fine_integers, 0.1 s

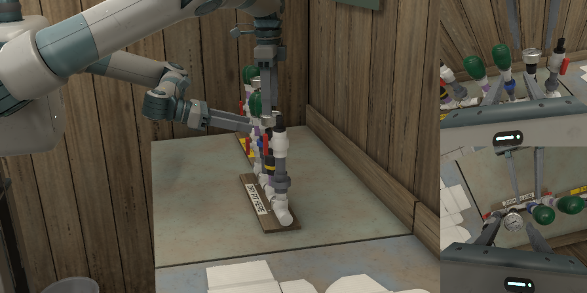R 669 4 303, 0 0 -100, 43 90 0, 72. L 615 70 235, 95 -7 -30, -7 -100 0, 54. Base. Camera 375 -1248 682, 11 93 -36, 99 -14 -6
66882,442,30271,-6888,-30646,-69,7196,61456,6975,23476,24905,-907,18357,5375,0,0,0

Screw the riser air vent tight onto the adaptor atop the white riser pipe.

67065,515,32312,3461,-31212,-6,7195,65769,9202,22667,25219,-125,18570,5375,4,5,-1
